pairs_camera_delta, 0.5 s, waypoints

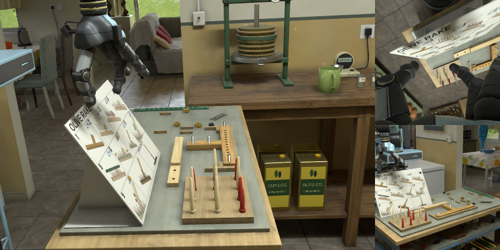R -194 -84 958, 7 92 37, 48 -36 80, 72, tips 0 -57 176, 30 124 158, 0 39 178, -30 123 158. Base. Camera 565, -5 -94 -34

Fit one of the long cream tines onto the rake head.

position x=+77 y=+10 z=+29 rotation rx=+1.2 ry=+11.7 rz=+3.5 grip=-33 thumb thumb_x=+0 thumb_y=+20 thumb_z=+0 index index_x=+0 index_y=+2 index_z=-1 middle middle_x=+0 middle_y=-15 middle_z=+0 ring ring_x=+0 ring_y=+2 ring_z=-1 | base forward=+0 left=+0 turn_left=+0.0
